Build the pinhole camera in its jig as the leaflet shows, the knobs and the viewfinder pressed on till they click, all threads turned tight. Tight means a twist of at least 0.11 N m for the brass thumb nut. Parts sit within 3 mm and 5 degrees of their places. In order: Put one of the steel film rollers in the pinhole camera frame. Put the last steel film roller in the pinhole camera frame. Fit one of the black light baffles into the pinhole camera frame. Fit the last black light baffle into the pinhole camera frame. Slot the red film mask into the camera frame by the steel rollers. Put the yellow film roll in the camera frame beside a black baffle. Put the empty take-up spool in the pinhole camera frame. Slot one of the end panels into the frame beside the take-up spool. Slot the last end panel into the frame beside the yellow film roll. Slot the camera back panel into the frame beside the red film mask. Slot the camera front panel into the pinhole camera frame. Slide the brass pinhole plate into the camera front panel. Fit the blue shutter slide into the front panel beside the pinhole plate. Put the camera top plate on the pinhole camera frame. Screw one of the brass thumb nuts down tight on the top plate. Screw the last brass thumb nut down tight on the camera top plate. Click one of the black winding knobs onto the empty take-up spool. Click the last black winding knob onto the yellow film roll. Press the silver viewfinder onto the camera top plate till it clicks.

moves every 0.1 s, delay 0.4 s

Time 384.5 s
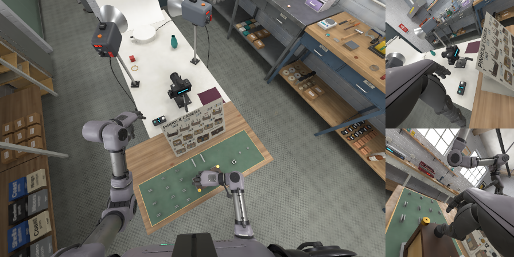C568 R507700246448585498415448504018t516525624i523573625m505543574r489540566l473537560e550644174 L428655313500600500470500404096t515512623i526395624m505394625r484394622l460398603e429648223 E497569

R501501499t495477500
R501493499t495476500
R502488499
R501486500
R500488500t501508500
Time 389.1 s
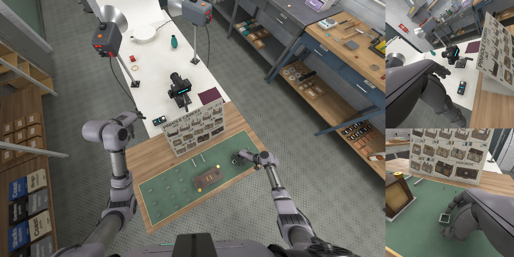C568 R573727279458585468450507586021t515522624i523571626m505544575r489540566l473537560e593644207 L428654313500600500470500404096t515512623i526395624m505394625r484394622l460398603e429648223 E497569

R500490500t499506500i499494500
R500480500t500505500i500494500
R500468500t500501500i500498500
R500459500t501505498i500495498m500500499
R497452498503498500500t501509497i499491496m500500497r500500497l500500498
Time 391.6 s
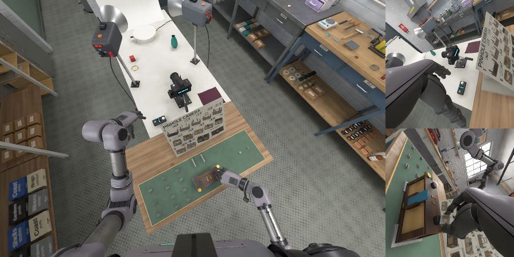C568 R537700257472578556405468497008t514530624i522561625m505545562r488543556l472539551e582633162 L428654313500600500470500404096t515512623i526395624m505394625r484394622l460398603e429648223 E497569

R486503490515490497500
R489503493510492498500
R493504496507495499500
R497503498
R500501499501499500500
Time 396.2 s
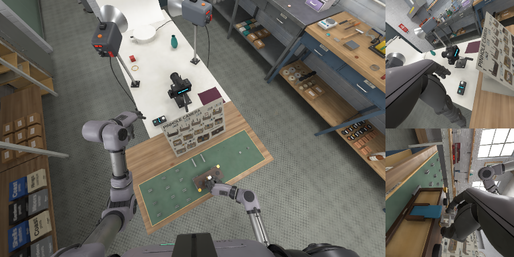C568 R525704250462562569408480466021t515521624i523571625m505543572r489540563l473537557e570634159 L428654313500600500470500404096t515512623i526395624m505394625r484394622l460398603e429648223 E497569

R502486503487505498500
R503492505482507497500
R504496505478508497500
R504499505477509497500
R504499505477509497500
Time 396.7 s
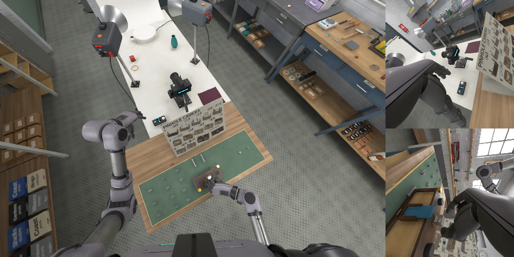C568 R526698250464567565407479470022t515521624i523571625m505543574r489540565l473538559e568633156 L428654313500600500470500404096t515512623i526395624m505394625r484394622l460398603e429648223 E497569

R504499505477508497500
R505499506477508497500
R504500506480508497500
R503501504483506497500
R502504502487504498500
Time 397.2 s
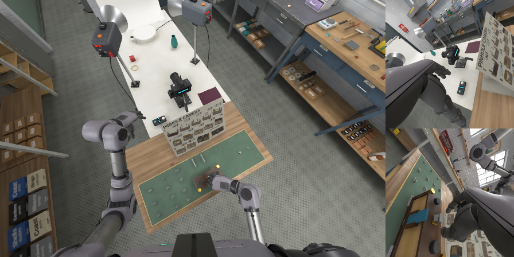C568 R528697251476590537403477494022t515521624i523571625m505543574r489540566l473538559e559638162 L428654313500600500470500404096t515512623i526395624m505394625r484394622l460398603e429648223 E497569

R502506502492503499500
R501505501495502499500
hold
hold
hold
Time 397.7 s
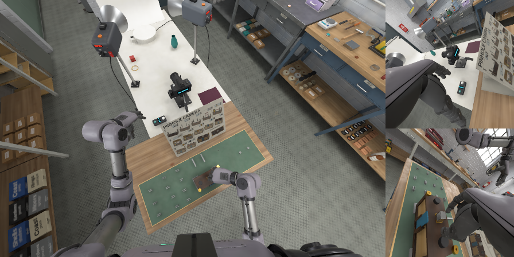C568 R530699252483598510402482511022t515521624i523571625m505543574r489540566l473538559e557642170 L428654313500600500470500404096t515512623i526395624m505394625r484394622l460398603e430648223 E497569

hold
R501502500
R501504499
R501504499
R500503500
R499503501
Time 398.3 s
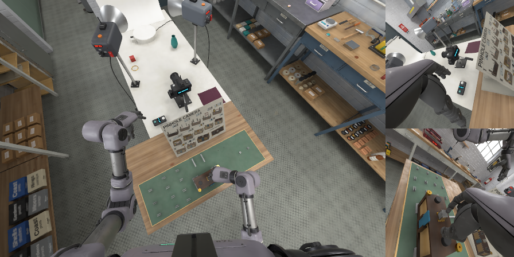C568 R531699252484598507402483513022t515521624i523571625m505543574r489540566l473538559e556643171 L428654313500600500470500404096t515512623i526395624m505394625r484394622l460398603e429648223 E497569

R499504501
R499505500i500501501
R500506500
R500508500
R500509501
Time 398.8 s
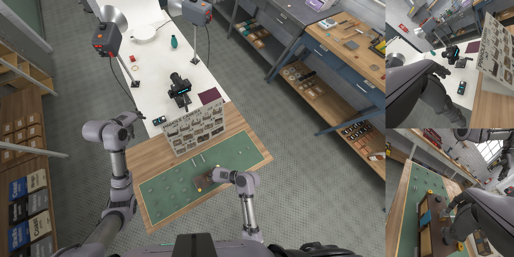C568 R531701252484598507402483513021t515521624i523571625m505543574r489540566l473538559e557643171 L428654313500600500470500404096t515512623i526395624m505394625r484394622l460398603e429648223 E497569

R499500500500500500500i500503502
R500500500500500499500
Ri500503501
R500501501i500501500
Ri500500499
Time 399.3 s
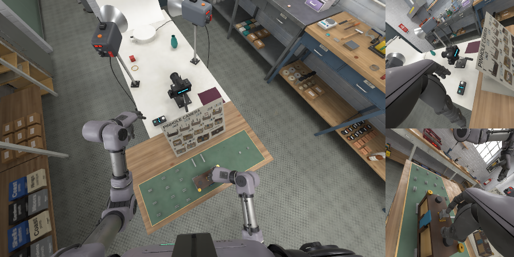C568 R530701252482598507403481513021t515521624i523570625m505543574r489540566l473538559e558643171 L428655313500600500470500404096t515512623i526395624m505394625r484394622l460398603e429648223 E497569

hold
hold
R501497501501501499500
R501492501
R500485500i500499500
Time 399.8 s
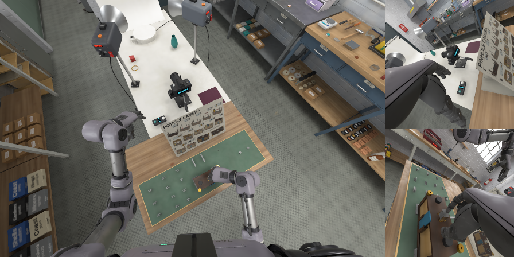C568 R530700252483598506402482513022t515521624i523572626m505543574r489540566l473538559e557643171 L428654313500600500470500404096t515512623i526395624m505394625r484394622l460398603e429648223 E497569

R499481500
R500480500
R500482500
R500488500
hold
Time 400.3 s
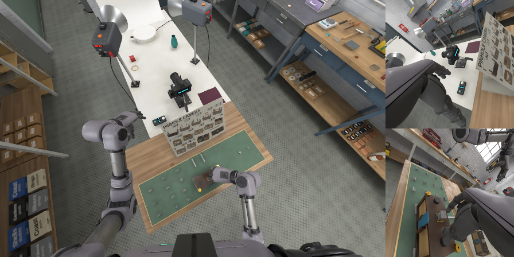C568 R531696252484598507402483513022t515521624i523572625m505543574r489540566l473538559e556642170 L428654313500600500470500404096t515512623i526395624m505394625r484394622l460398603e429648223 E497569

hold
hold
R500502500
R500504500
R500505500
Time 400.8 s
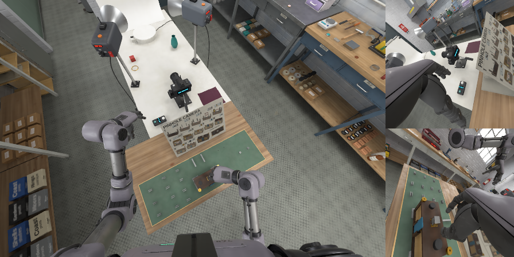C568 R530690252484598507402483513022t515521624i523571625m505543574r489540566l473538559e555642169 L428654313500600500470500404096t515512623i526395624m505394625r484394622l460398603e429648223 E497569

R500506500
R500506500
R501505500
R501505500
R500506500
R499506500
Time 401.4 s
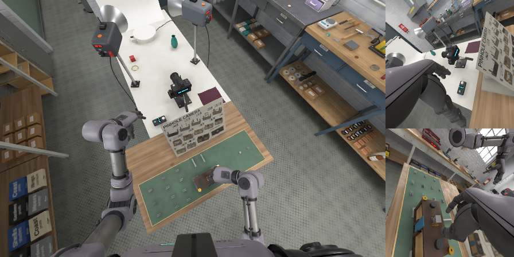C568 R530692252483598507402483513022t515521624i523571625m505543574r489540566l473538559e556642170 L428654313500600500470500404096t515512623i526395624m505394625r484394622l460398603e429648223 E497569

R500505500
R500505499
R500506499
R500506500
R500505501
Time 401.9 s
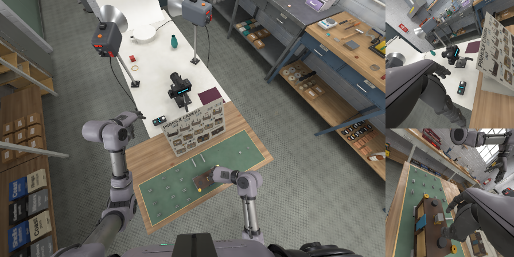C568 R530695252483598507402483513022t515521624i523571625m505543574r489540566l473538559e556642170 L428654313500600500470500404096t515512623i526395624m505394625r484394622l460398603e429648223 E497569

R500505500
R500505499
R500505499
R500505500
R500505501
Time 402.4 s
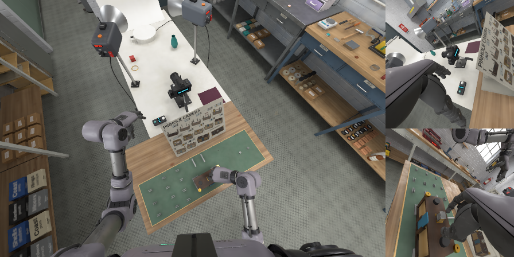C568 R530698252483598507402483513022t515521624i523571625m505543574r489540566l473538559e556643170 L428654313500600500470500404096t515512623i526395624m505394625r484394622l460398603e429648223 E497569

R500504500
R500504500
R500505500
R501506500500500499500
R501507500
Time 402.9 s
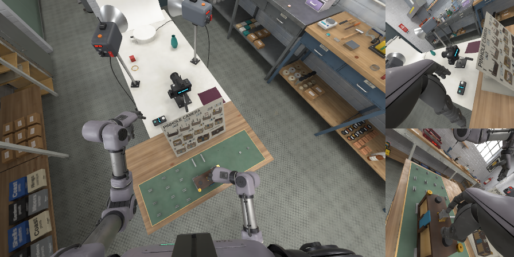C568 R530700252483598507402482513022t515521624i523571625m505543574r489540566l473538559e557643170 L428654313500600500470500404096t515512623i526395624m505394625r484394622l460398603e429648223 E497569

R501508500i500500501
R501509500
R501510500
R499500500500500500500
R500500500500500498500
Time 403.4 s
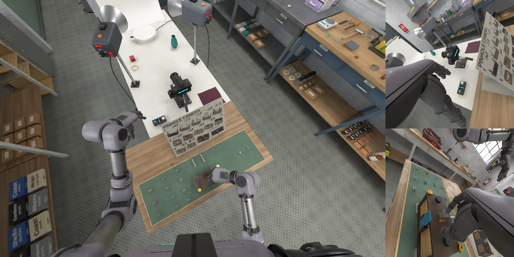C568 R530701252482598507403481513022t515521624i523571625m505543574r489540566l473538559e557643171 L428654313500600500470500404096t515512623i526395624m505394625r484394622l460398603e429648223 E497569

hold
hold
hold
hold
R501501501
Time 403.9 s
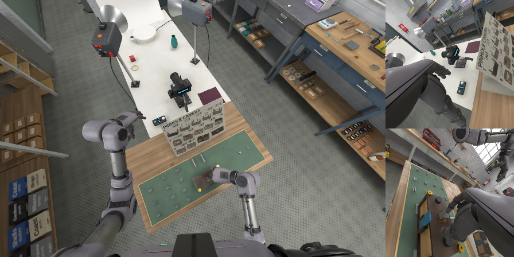C568 R530700252482598507403481513022t515521624i523572626m505543574r489540566l473538559e557643171 L428654313500600500470500404096t515512623i526395624m505394625r484394622l460398603e429648223 E497569

R501499501
R501495501i500499500
R500491500500500499500
R500489499
R500489500
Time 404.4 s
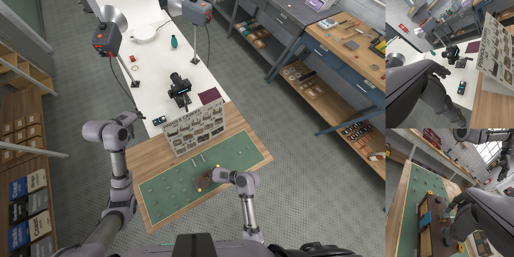C568 R530700252483598507403482513022t515521624i523572626m505543574r489540566l473538559e557643171 L428654313500600500470500404096t515512623i526395624m505394625r484394622l460398603e429648223 E497569

R500493500
hold
hold
hold
R498501500502498500500
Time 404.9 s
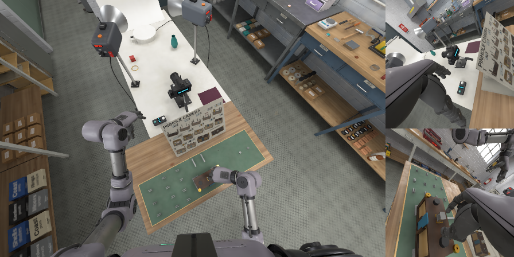C568 R531696252484598507402483513022t515521624i523571626m505543574r489540566l473538559e556642170 L428654313500600500470500404096t515512623i526395624m505394625r484394622l460398603e429648223 E497569

R497502499505495499500
R495502498507492499500
R494503498509490499500
R493504498511488499500
R492504498511487499500
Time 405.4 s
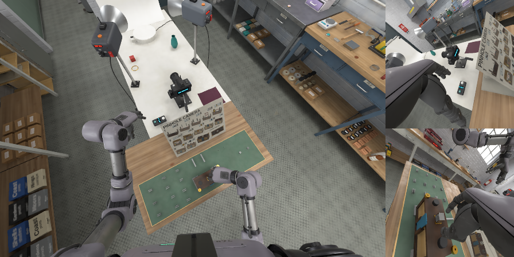C568 R530696252484598510402483509022t515521624i523571626m505543574r489540566l473538559e555642170 L428654313500600500470500404096t515512623i526395624m505394625r484394622l460398603e429648223 E497569

R493504498511488499500
R494503499510489499500
R495503498508491499500
R496503499506493500500
R498507499504496500500
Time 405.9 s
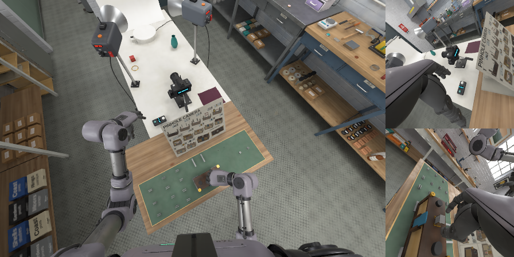C568 R526697252482595525402485485022t515521624i523571626m505543574r489540566l473538559e548641169 L428654313500600500470500404096t515512623i526395624m505394625r484394622l460398603e429648223 E497569

R500510500
R500511500
R500510500
R500506500
R500502500
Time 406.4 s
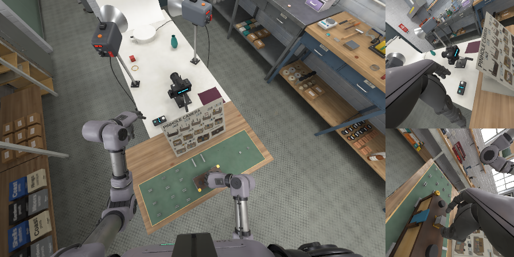C568 R524700251480592532404488473022t515521624i523571626m505543574r489540566l473538559e546641169 L428654313500600500470500404096t515512623i526395624m505394625r484394622l460398603e429648223 E497569

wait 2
Rt500503500i499495499
Rt500505500i499493499
hold
Rt500504500i499496500
Rt500504500i499497500
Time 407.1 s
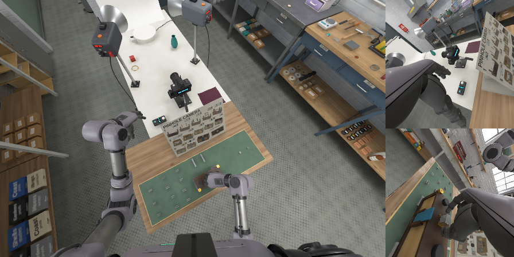C568 R524703251480593532404488473022t515521624i523571626m505543574r489540566l473538559e547641169 L428654313500600500470500404096t515512623i526395624m505394625r484394622l460398603e429648223 E497569

Rt500504500i500497500
Rt500504500i499496500
Rt500502500
Rt501503499i500498499
Rt501508498i499494498m500500498r500500498l500500498
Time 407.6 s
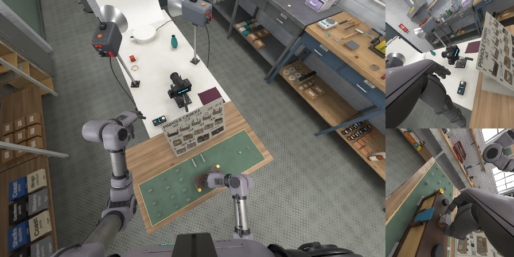C568 R524703251480593532404488473011t515527624i522563625m505543574r489540566l473538559e547641169 L428654313500600500470500404096t515512623i526395624m505394625r484394622l460398603e429648223 E497569

Rt501513496i499489496m500500497r500500497
Rm500500497l500500497
Rt502512497i499488496m500500497r500500497
Rm500500497r500500497l500500498
Rm500500497l500500498
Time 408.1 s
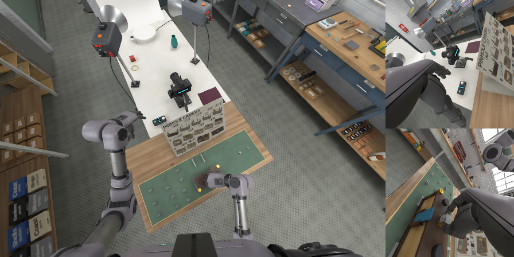C568 R524703251480593532404488473008t515529624i522562625m505544573r489540565l473538559e547641169 L428654313500600500470500404096t515512623i526395624m505394625r484394622l460398603e429648223 E497569

Rm500500497r500500497l500500498
hold
R500500500498500500500m500500497r500501497l500501498
R500500501496501500500
R500500502496502499500m500500497r500501498l500501498
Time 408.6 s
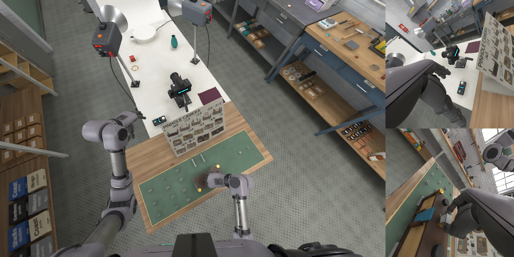C568 R524703251480593532404488473007t514530624i522561625m505544568r489540560l473538555e547641169 L428654313500600500470500404096t515512623i526395624m505394625r484394622l460398603e429648223 E497569

R499500501496502498500
R499501501
R499501501499500500500m500501499r500502499l500501499
R500502500
R500502500
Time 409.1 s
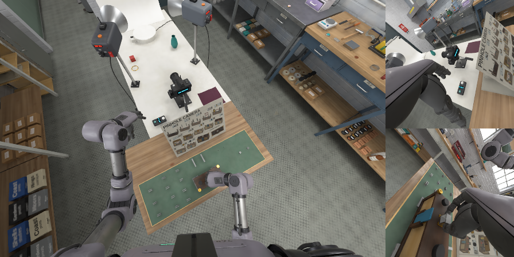C568 R524703251482595527404488476007t514530624i522561625m505544564r488542556l473539552e545642171 L428654313500600500470500404096t515512623i526395624m505394625r484394622l460398603e429648223 E497569

R500500500
hold
hold
hold
hold
hold
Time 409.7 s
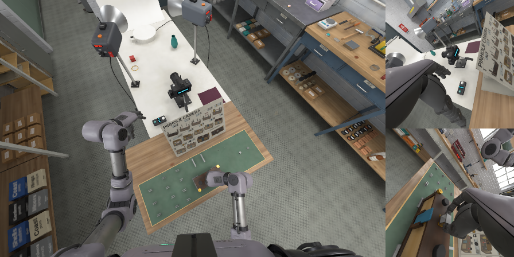C568 R524704252482595526404488476008t514530624i522561625m505545563r488543555l472540551e545642171 L428654313500600500470500404096t515512623i526395624m505394625r484394622l460398603e429648223 E497569

hold
Rt505519494i499481492r500499501
Rt505523492i498477490
R500502500t505524491i498476489
R500503500
R500504500r500501499l500501499
R500505500
R500506500
R499507500
R499508500
R499509500
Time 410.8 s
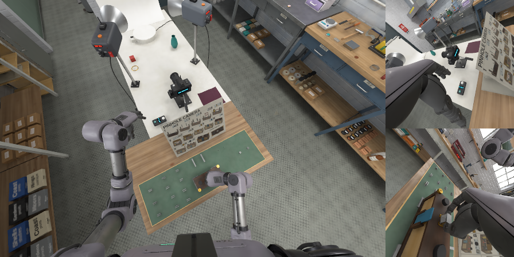C568 R524704252481595526404488476006t513532623i522561625m505545563r488543556l472540551e545642171 L428654313500600500470500404096t515512623i526395624m505394625r484394622l460398603e429648223 E497569

R499509500t504523492i498477490
R499509500
R499509500
R499508501
R499509501
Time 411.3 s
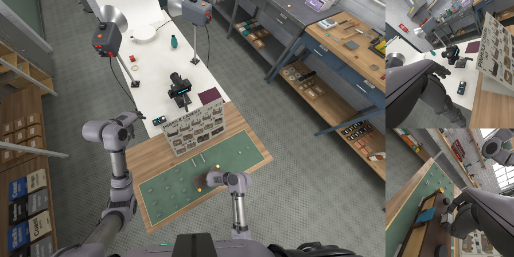C568 R524705252481595526404488476006t512532623i522561625m505545563r488543555l472541550e546643172 L428654313500600500470500404096t515512623i526395624m505394625r484394622l460398603e429648223 E497569

R499510501
R499500500
hold
hold
hold
hold
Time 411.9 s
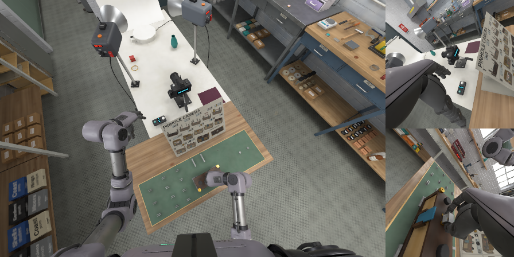C568 R524706252482595526404488477006t511532623i522561625m505545563r488543555l472541550e546643172 L428655313500600500470500404096t515512623i526395624m505394625r484394622l460398603e429648223 E497569

hold
R500500500
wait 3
Rt504515496i499486495
Rt501503499i500498499
Rt500499500i500501500
hold
Rt500499500i500501500
hold
Rt500496500i500504500
Rt502491500i501508500m500499504r500498504l500498503
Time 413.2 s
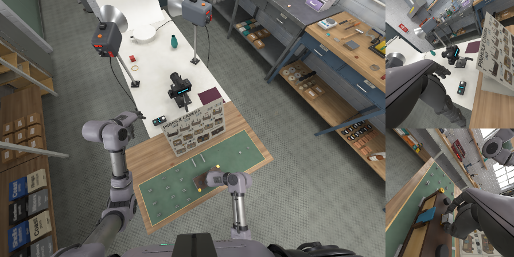C568 R524706252482595526404488476009t511529623i522562625m505545563r488543555l472541550e546643172 L428654313500600500470500404096t515512623i526395624m505394625r484394622l460398603e429648223 E497569

Rt504491500i501509500m500498507r500497506l501497505
Rt504493501m500498508r500498507l501498506
Rt504495501m500500506r500499506l500499505
Rm500501504r500499505l500500504
R500499499t503496501m500501503
R500494499t503496501
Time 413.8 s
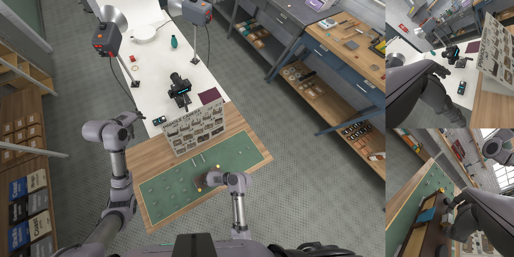C568 R524705252482595526404488476020t513522623i523572625m505543569r489541561l473538555e546643172 L428654313500600500470500404096t515512623i526395624m505394625r484394622l460398603e429648223 E497569

R501487500t502497501l500500501
R503478500500500502500t500501500
R507473498500502505500t499502500
R514471496500504509500
R518473494500504511500
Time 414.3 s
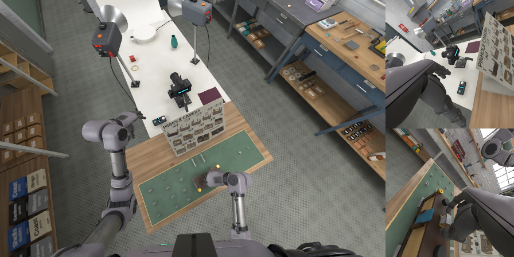C568 R524702252482595526404488476025t517518625i523573625m505543574r489540566l473538559e545642171 L428654313500600500470500404096t515512623i526395624m505394625r484394622l460398603e429648223 E497569

R517476494500504512500t499501500
R513481495500503511500
R509486497500502508500
R506491498500502505500
hold
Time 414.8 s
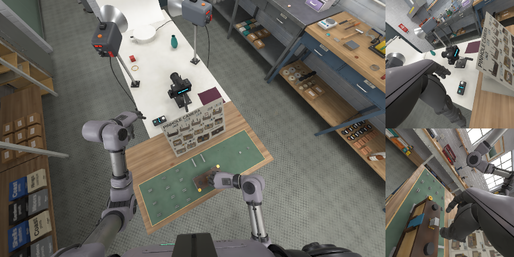C568 R530688250469591528405474482023t516520625i523573625m505543574r489540566l473538559e571638165 L428654313500600500470500405096t515512623i526395624m505394625r484394622l460398603e429648223 E497569

R501499499
hold
hold
hold
hold
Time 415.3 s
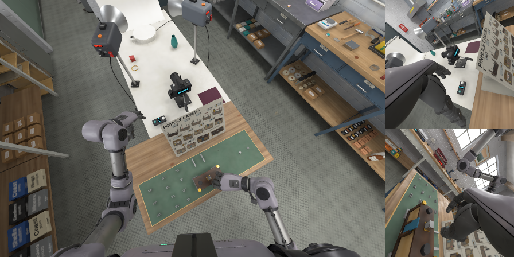C568 R533683248463589528407466484023t515520625i523573625m505543574r489540566l473538559e586633164 L428654313500600500470500404096t515512623i526395624m505394625r484394622l460398603e429648223 E497569

hold
hold
hold
hold
hold
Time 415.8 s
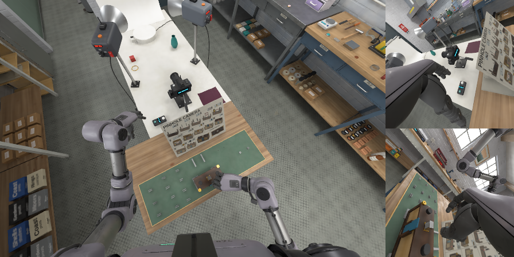C568 R533683248463588528407466484023t515520625i523573625m505543574r489540566l473538559e586633164 L428654313500600500470500404096t515512623i526395624m505394625r484394622l460398603e429648223 E497569

hold
hold
hold
hold
hold
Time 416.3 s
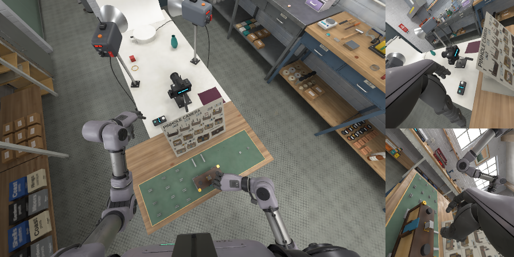C568 R533683248463588528407466484023t515520625i523573625m505543574r489540566l473538559e586633164 L428654313500600500470500404096t515512623i526395624m505394625r484394622l460398603e429648223 E497569

done
